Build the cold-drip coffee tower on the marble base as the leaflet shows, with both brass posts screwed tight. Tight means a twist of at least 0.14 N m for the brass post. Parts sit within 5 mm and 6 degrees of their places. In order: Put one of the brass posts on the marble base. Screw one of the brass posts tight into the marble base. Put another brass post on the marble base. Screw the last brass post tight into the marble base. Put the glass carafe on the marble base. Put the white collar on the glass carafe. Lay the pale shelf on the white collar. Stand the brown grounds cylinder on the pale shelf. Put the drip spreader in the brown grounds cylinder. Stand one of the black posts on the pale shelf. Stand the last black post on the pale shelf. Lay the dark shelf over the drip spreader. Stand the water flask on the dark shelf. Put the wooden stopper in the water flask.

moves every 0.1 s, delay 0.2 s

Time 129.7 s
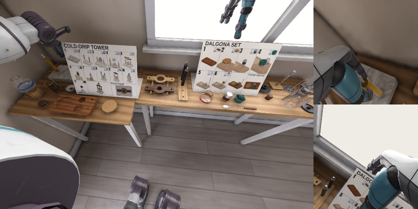C557 R569548371500600500501500600119t521486652i530630654m506630655e637541265 L345610407500600500576500435012t521465653i523420654m509445593e329542280

Lt500501500i499499500
Lt501495499i501506499m500500499
Lt501485496i502515496m500501496
Lt503475492i504524492
Lt503474491i504523491m500500496
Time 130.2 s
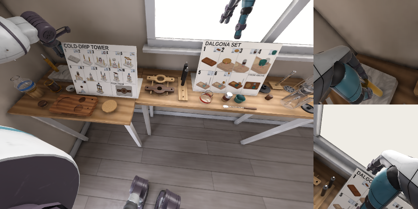C557 R569548371500600500501500600119t521486652i530630654m506630655e637541265 L345610407500600500576500435008t521463653i524424654m509446591e329542280

Lt503473491i504524491m500500496
Lm500500496
L500500500500504500500m500500496
L500500500500510500500t503475491i504523491m500500496
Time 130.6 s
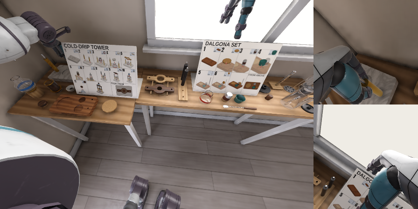C557 R569548371500600500501500600119t521486652i530630654m506630655e637541265 L345610407500600500576500435006t521462653i524425654m509446586e329542280

L500500500500521499500t503476492i504522492m500500496
L500500500500533499500t503477492i504521492m500500496
L499500501500540499500t503478493
L499500501501541500500t502479493i503520493m500499498
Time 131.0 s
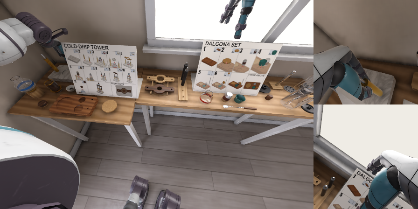C557 R569548371500600500501500600119t521486652i530630654m506630655e637541265 L345610407499600499549500413006t521461653i524424654m509446581e327548274

L500500500501539499500m500498498
L500500500500537499500t502479493
L500500501500537499500i503519493e500496501
L500500501500537499500t502480494
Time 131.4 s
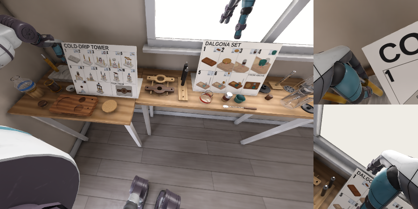C557 R569548371500600500501500600119t521486652i530630654m506630655e637541265 L345610407499600500503500400007t522461653i524424654m509444579e326553269

L500500500500537499500
L500500500499537499500
L500500500499537499500
L501500501499537499500
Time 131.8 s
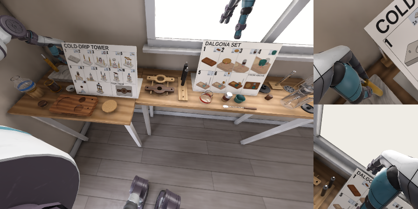C557 R569548371500600500501500600119t521486652i530630654m506630655e637541265 L345610407499600500447500415007t522461653i524424654m509444578e327549274

L501500500499538499500
L500500500499539499500
L501501501499540500500
L502501501499539500500
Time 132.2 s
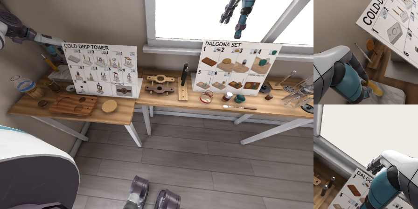C557 R569548371500600500501500600119t521486652i530630654m506630655e637541265 L345610407500600501414500448007t522461653i524424654m509444578e334534289

L502501501499537500500
L502501501499525500500
hold
hold
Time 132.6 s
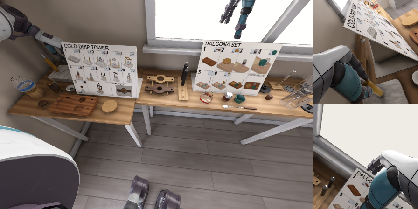C557 R569548371500600500501500600119t521486652i530630654m506630655e636541265 L345610407500600501400500495007t523461653i524424654m509444578e346526307

Lt500479493i503520493
L501501500499499500500t500483495i503517495
L501501500499494500500t500493498i501506498
L501501500499486500500t501500500i500499500e484509482
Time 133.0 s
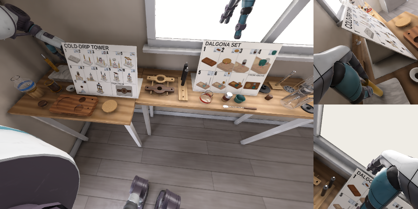C557 R569548371500600500501500600119t521486652i530630654m506630655e637541266 L345610407500600501400500495007t523461653i524424654m509444578e347526309

L500501500499473500500t501500500
L498501499500461500500t501500500i500498500e462524447
L499500499501457500500i500499500
L500499499501458500500t500502500i499497500
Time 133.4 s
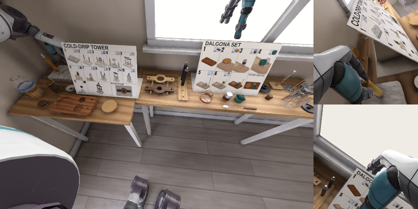C557 R569548371500600500501500600119t521486652i530630654m506630655e637541265 L345610407499600498407498462010t523464653i524423654m509444578e338531296

L500498500502460500500t500503500i499497500
L500499500502462500500i499497500
L500500500502463500500t500503500m500501505
L501499500502463499500t499502500i500498500m500502509
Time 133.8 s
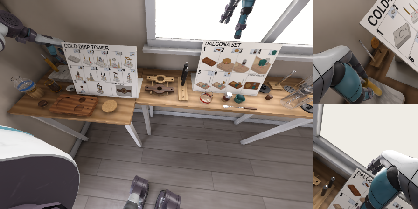C557 R569548371500600500501500600119t521486652i530630654m506630655e637541265 L345610407499600498442498418015t523466653i523419654m509444578e328545277

L500499500502463500500m500501510e494512480
L500499500501463500500m500501507
L500499499501463500500i500499500m500500506e499510494
L500499500501462501500t499500500m500500503
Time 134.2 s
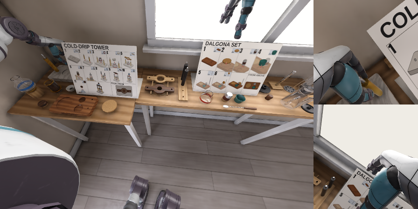C557 R569547371500600500501500600119t521486652i530630654m506630655e637541266 L345610407500600499490499401016t522468653i523417654m509446588e326550270

L500499500501461501500m499500503
L501500500500460501500
L501500500500457501500
L501499501500456501500
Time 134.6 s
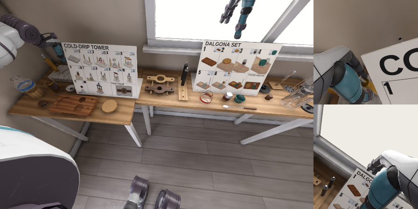C557 R569548371500600500501500600119t521486652i530630654m506630655e637541266 L345610407501600499549499413017t521468653i523416654m508446593e327551271

L501499501501469502500
hold
L499500500500497501500
L499499500
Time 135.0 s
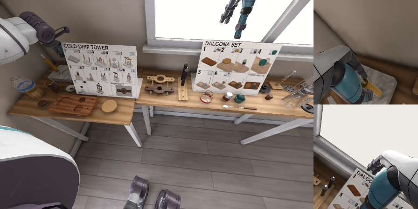C557 R569548371500600500501500600119t521486652i530630654m506630655e636541265 L345610406500600500576500435017t521468653i523416654m508446593e329543279

Lt500498500
Lt500495500i500503500
L501500500t500495500i500506501
Lt500496500i500503500
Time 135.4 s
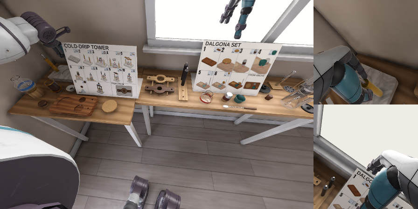C557 R569548371500600500501500600119t521486652i530630654m506630655e637541265 L345610407500600500576500435015t522466653i523416654m508446593e329543280

Lt500501500i500504500
Lt500499499i500503499
Lt501490498i502510498m500500498
Lt502480494i503519494m501501496
Lt503473491i505525490
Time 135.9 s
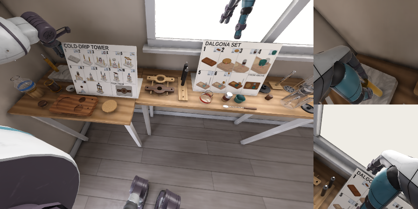C557 R569548371500600500501500600119t521486652i530630654m506630655e637541265 L345610407500600500576500435010t521464653i523422655m508446593e329543280

Li504524491m500500496
L500499500500501500500t503474491i504524491m500500496
L500499501500506500500m500500496
L500499501500514500500m500500496
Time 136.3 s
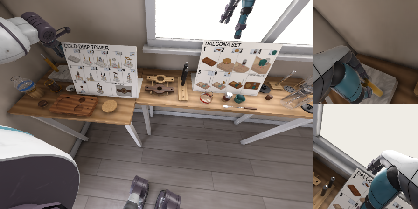C557 R569548371500600500501500600119t521486652i530630654m506630655e637541265 L345610406500600500576500435005t522461653i525425654m509446588e329543280

L500500501500526500500t503476492i502522492m500500496
L500500501500537499500t504477492i502521492m500500496
L499500500500542499500t504478493i501520493m500500497
L499500500500541499500t504480493i502519493m500499497
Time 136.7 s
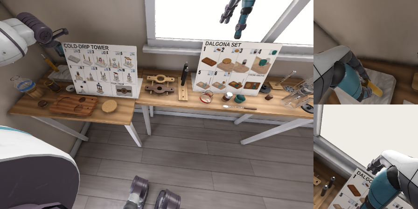C557 R569548371500600500501500600119t521486652i530630654m506630655e637541265 L345610407499600500557500417005t521461653i525425654m509446583e327550273

L500500500501539499500t503481494i502518494
L500499501501538499500i503517494m500498498
L500499500500537499500
L500499501500537499500t502482494
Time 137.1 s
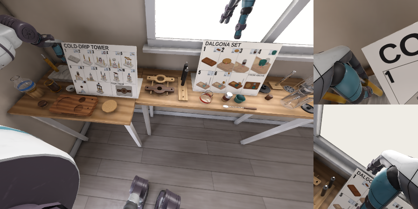C557 R569548371500600500501500600119t521486652i530630654m506630655e637541265 L345610407499600500503500400006t522461653i524424654m509445579e326555269

L500500500499537499500
L500500500499537499500t501481494
L501500500499538499500i503518494
L501500500499539499500t501480494i503519494
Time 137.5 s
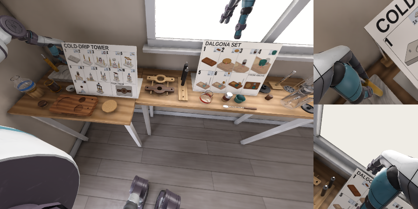C557 R569548371500600500501500600119t521486652i530630654m506630655e637541265 L345610407499600500452500412007t523461653i524424654m509444578e328549275

L500500500499539499500i503519493e521446548
L500500500499538500500
L502500501499537500500t501482494i503519493
L502501501499535500500
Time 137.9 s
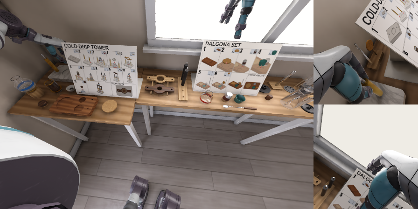C557 R569548371500600500501500600119t521486652i530630654m506630655e637541265 L345610407500600501414500449006t523461653i524424654m509444578e335531292

L502501501499531500500
L502501501498519500500
L501501500498508500500t501480493i503519493
hold
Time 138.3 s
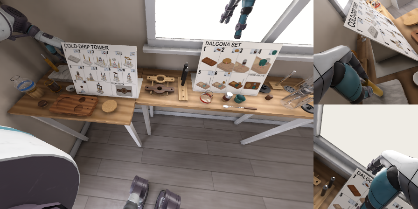C557 R569547371500600500501500600119t521486652i530630654m506630655e637541265 L345610407500600502400501493007t523461653i524424654m509444578e347526308

L501501500499500501500t501478493i504521493
Lt501477492i504521492
Li504522492
L501501500499498500500t500483495i502515495
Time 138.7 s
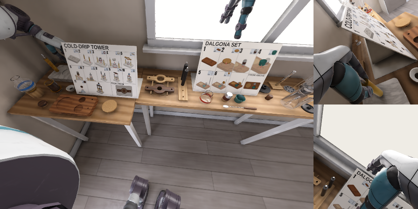C557 R569547371500600500501500600119t521486652i530630654m506630655e637541266 L345610407500600501400500496007t523461653i524425654m509444578e347526309

L501501500499492500500t500495499i500504499
L501501500499484500500t500501500i499500500e483506478
L499500499500473500500i499499500
L498500499500464500500t501500500i500498500
